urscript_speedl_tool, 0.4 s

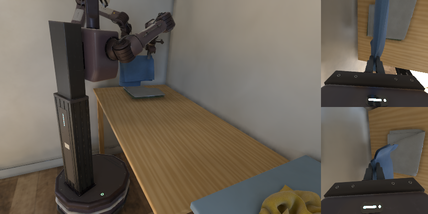R -81 219 1563, -15 88 45, 42 46 -78, 10. L -266 216 1466, -8 98 15, 47 17 -87, 7. Base. Camera 528, 4 39 92, 100 -9 0

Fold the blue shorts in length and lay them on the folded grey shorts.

speedl(in_tool([0.000, -0.001, 0.001, 0.00, 0.00, 0.00]), a=5) # right
rq_move(242) # right
speedl(in_tool([0.000, -0.002, 0.001, 0.00, 0.00, 0.00]), a=5) # left
rq_move(242) # left
set_base([0.000, -0.001, -0.001])
